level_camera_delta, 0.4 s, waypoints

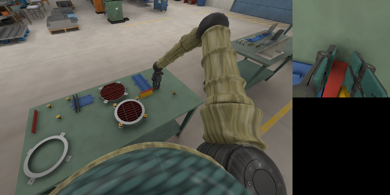R 98 749 789, 0 100 0, 45 0 -89, 29. Base. Camera 777, 0 76 65, 100 0 0

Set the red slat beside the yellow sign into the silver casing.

R501380486495508498471 B500500500
